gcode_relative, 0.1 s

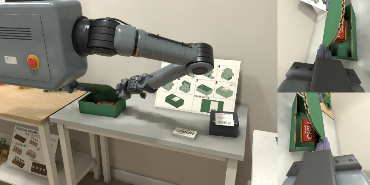R 441 -68 119, 51 74 -44, 61 5 79, 4. L 430 118 120, 59 -68 -45, -62 -2 -78, 7. Base. Camera -689 -658 616, 86 36 -37, 37 -93 -3

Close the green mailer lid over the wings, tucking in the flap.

T1 G91 G1 X-0.3 Y-0.2 Z-0.9 A0.2 B-0.2 C-0.3 S18.9
T2 G91 G1 X0.0 Y0.0 Z0.0 A0.0 B0.0 C0.0 S5.1
